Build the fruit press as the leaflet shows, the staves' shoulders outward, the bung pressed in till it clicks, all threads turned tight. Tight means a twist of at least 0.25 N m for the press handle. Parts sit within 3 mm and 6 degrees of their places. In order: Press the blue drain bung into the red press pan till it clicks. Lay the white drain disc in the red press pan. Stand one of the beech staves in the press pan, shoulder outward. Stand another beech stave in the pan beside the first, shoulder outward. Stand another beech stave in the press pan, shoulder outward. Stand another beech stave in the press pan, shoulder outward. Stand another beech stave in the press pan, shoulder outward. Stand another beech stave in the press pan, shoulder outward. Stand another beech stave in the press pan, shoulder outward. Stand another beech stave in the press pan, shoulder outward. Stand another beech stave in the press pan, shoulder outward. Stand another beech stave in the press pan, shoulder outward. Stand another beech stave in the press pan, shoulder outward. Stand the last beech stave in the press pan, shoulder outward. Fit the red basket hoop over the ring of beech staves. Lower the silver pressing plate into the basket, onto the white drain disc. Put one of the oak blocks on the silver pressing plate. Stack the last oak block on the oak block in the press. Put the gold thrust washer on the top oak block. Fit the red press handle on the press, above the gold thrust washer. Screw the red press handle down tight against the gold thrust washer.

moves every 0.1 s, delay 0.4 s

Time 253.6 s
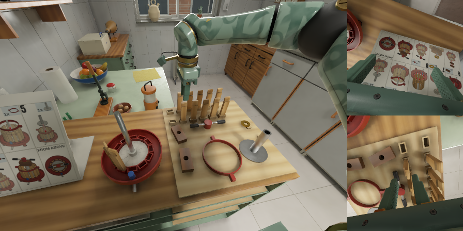C544 R515575361500600498482502598028e573509319 L398545281495599516403499474110e369519213 E484543

R500509500501499499500
R501518500
R501518499
R500512499
R500506500
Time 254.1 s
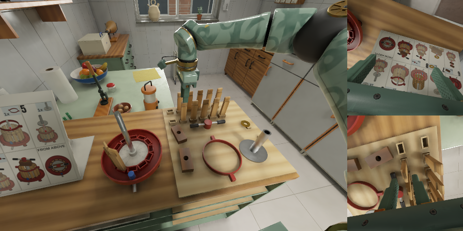C544 R515577361500600499482501598028e573511320 L398545281495599516403499474110e369519213 E484543

hold
hold
R500499499501500500472
hold
hold
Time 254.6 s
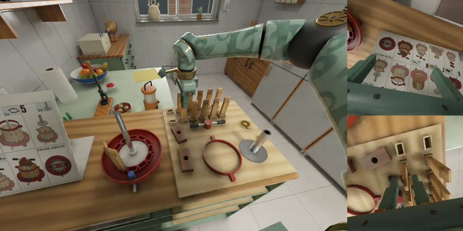C544 R515585361501600499481501598028e573514321 L398545281495599516403499474110e369519213 E484543

hold
hold
hold
R501491500
R500482499
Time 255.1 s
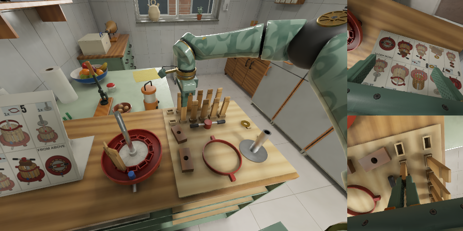C544 R515585361501600500481500598006e573514321 L398545281495599516403499474110e369519213 E484543

R497477497500504500500
R491475493500508500500
R478474485500515500500
R466475477500522500500
R457479473500527500500e469485495
R452483473500531501500
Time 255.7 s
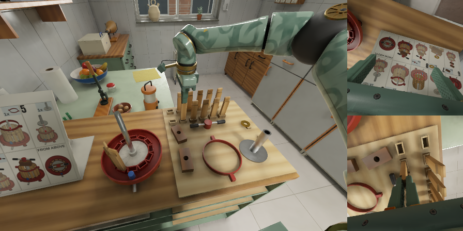C544 R514578361501600500483500599006e573511320 L398545281495599516403499474110e369519213 E484543

R449488473500535501500
R448491473501537500500
R448494473501537500500
R449496472501536501500
R451498469500535501500
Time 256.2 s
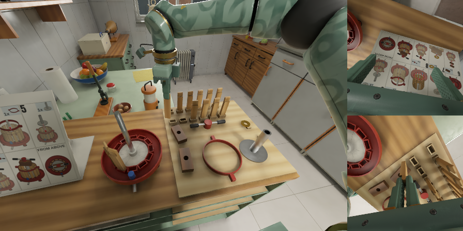C544 R495566349501600500527500596006e559503317 L398545281495599516403499474110e369519213 E484543

R454500465500533500500
R461504462501528500500
R470507460501523500500
R481508464500516501500
R491509471500509501500
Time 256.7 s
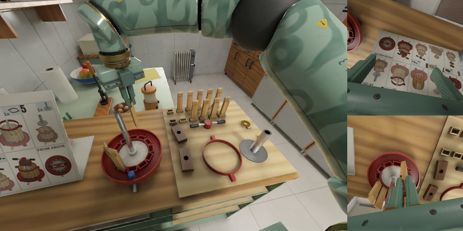C544 R466563334502600500583498556006e534503312 L398545281495599516403499474110e369519213 E484543

R497513481
R500515490
R501512496
R501508499
hold
